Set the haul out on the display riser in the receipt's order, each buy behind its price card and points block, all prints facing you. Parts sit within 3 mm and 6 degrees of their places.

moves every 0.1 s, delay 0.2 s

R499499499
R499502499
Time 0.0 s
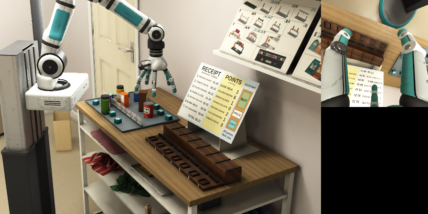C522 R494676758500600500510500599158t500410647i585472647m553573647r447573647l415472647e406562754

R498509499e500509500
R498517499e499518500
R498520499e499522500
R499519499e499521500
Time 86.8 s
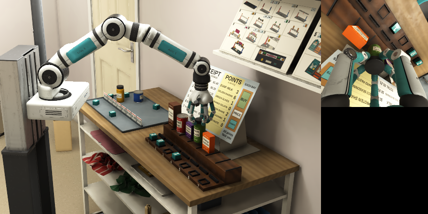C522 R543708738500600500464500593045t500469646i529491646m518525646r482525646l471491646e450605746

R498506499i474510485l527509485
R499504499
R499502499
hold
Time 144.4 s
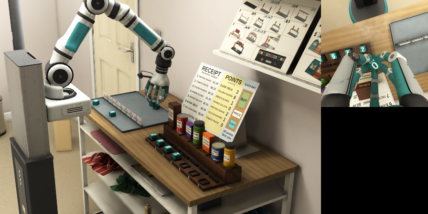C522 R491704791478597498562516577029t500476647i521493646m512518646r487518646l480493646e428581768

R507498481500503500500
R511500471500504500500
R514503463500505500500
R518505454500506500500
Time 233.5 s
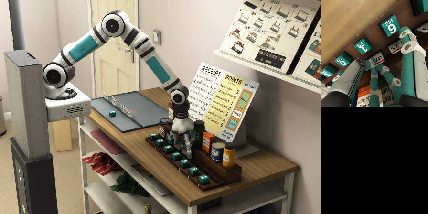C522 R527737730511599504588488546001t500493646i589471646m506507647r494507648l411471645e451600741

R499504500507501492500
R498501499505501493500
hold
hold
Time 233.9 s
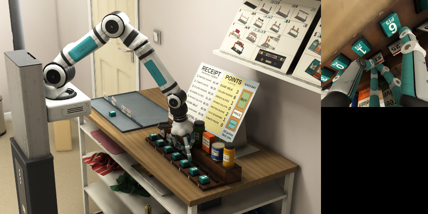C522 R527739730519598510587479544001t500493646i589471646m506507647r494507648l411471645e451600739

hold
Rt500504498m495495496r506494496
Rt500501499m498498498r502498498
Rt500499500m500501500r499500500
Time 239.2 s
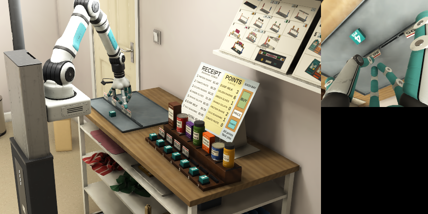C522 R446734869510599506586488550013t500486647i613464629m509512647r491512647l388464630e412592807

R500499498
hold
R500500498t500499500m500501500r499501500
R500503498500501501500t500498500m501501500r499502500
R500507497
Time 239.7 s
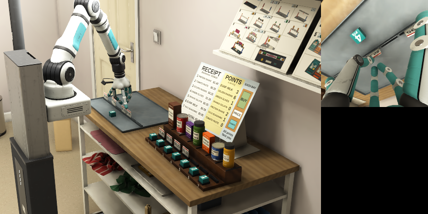C522 R447734868510599506586488550013t500485647i613464629m509512647r491512647l388464630e412592807

R500511497m501501500
R499514498
R499512499
R499508499
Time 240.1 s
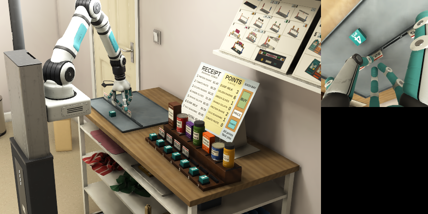C522 R447739868509599505587489549017t500484647i613464629m510513647r490513647l388464630e413595810

R500503498
R500500498
hold
hold
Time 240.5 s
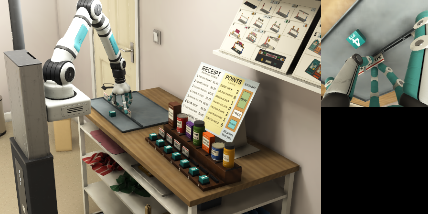C522 R447741868509599505587489549017t500484647i613464629m510513647r490513647l388464630e414596811

Rt500504500m498497500r502497500
Rt500506500m497496500r503496500
Rm497496500r503496500
Rt500506500m497496500r503495500
Rt500506500m497496500r503495500
Rt500506500m496495500r504495500
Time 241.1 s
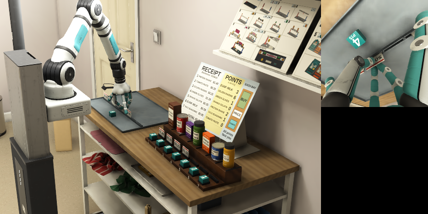C522 R447741868509599505587489549008t500489647i613464629m508510647r493510647l388464630e414596811

Rt500501499m495494501r504495501
Rt500504497i499500501m497497497r504496497
Rt500508495i497501503m495495494r505494494l501500501
Rt500511493i494502505m494493492r507493492l505501504
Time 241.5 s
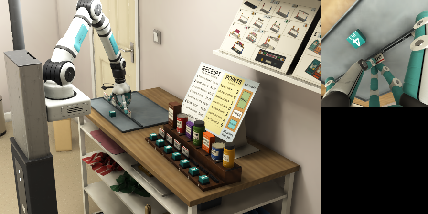C522 R447741868509599505587489549003t500492648i613464629m507508650r493508650l388464630e414596811

Rt500510494i494502505l508502507
Ri494502505r506492494
R500497499i494502505l506502505
R500496499t500508496i494502504l505502504
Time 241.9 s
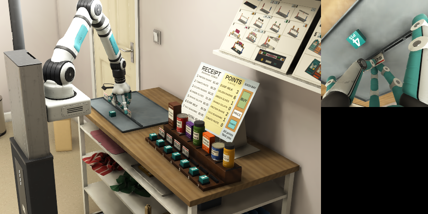C522 R447741868509599505587489549002t500494646i607465634m506508647r494508648l393465635e414596811

R500491498i494502504
R500485498i494502504l503501502
R501477497t500508495i493502504
R502471493
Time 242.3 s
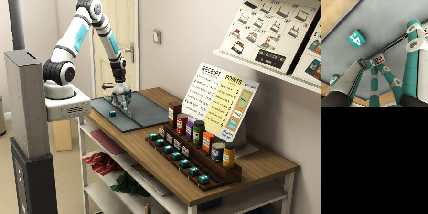C522 R447739867509599505587489549002t500494647i600467639m506508647r494508648l399467639e413594809

R507469486i493502504l502501501
R512472477500501500500i494502503
R518476467i495502503l503501502
R523479456l504501502
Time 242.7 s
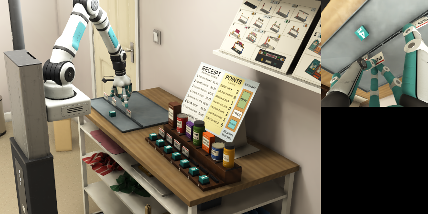C522 R449727863510599506587489549002t500494646i593470643m506508647r494508648l402468641e411586800

R527482449
R530486446
R531489444m493493494l503501501
R531491444500501500500
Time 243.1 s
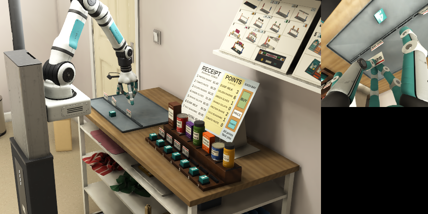C522 R460718844509599506587489548002t500494646i589471645m506508647r494508648l406469643e412579786

R531492443l503501501
R531493443l503501501
R531494443
R531494443499501499500
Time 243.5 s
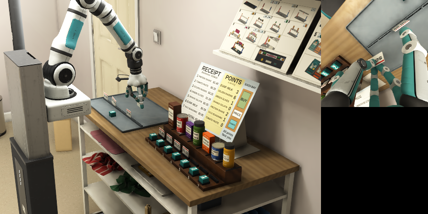C522 R474715820509599507587489548002t500494646i589471645m506508647r494508648l409470644e414576774

R532495443
R532496443
R531497442
R532497443
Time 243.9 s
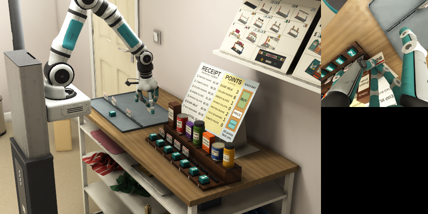C522 R489713795509599507588489547002t500494646i589471645m506508647r494508648l411471645e418576765

R532497443
R532498443499501500500
R531499443
R532500443
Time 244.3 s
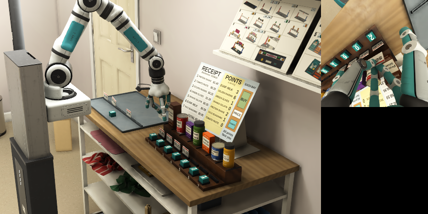C522 R503711770509599506588489547002t500494646i589471645m506508647r494508648l411471645e425579757

R532501443
R531502443499501499500
R531504444
R530506446
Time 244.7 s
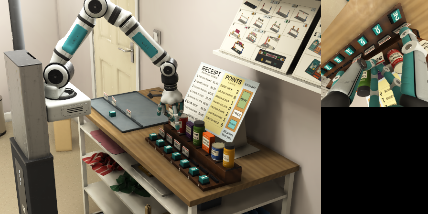C522 R517712746509599506588489546002t500494646i589471645m506508647r494508648l411471645e435584748

R527510451
R523513457
R518518466
R513523475
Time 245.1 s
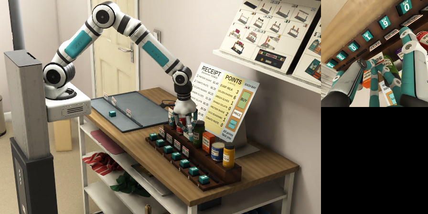C522 R530716723509599506588489546002t500494646i589471645m506508647r494508648l411471645e445595738

R508526485
R503527492
R501524497
R499518500
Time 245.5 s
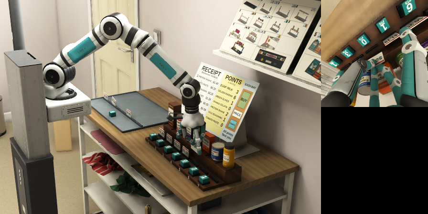C522 R536726713509599506588489546002t500494646i589471645m506508647r494508648l411471645e452604733

R499510501
hold
hold
hold
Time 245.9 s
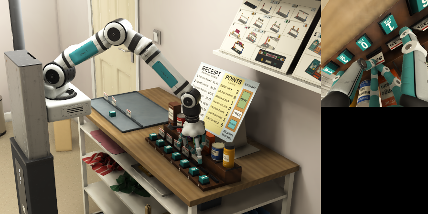C522 R536734712510599506588489545002t500494646i589471645m506508647r494508648l411471645e454607732

hold
Rr507493494
hold
R498499501
hold
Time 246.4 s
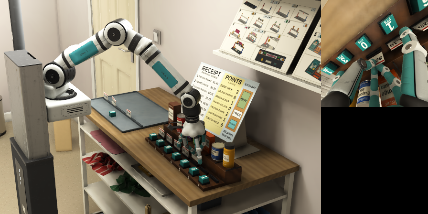C522 R536734713510599505588489546002t500494646i589471645m506508647r494508647l411471645e454607732

R498499501
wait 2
R498499500499501500500
R497501500498501501500
R497503500
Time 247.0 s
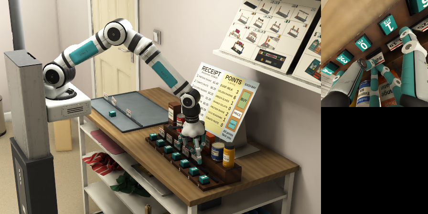C522 R536734713510599505588489545002t500494646i589471645m506508647r494508647l411471645e454606733

R498504500499500500500
R498505500
R498505500
R499505500
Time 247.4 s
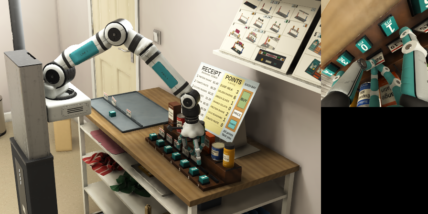C522 R535736713509600503589490545002t500494646i589471645m506508647r494508647l411471645e455607733

R499506501500500499500
R498505501504500494500
R498503500507500490500
R498501499505500492500r506493495
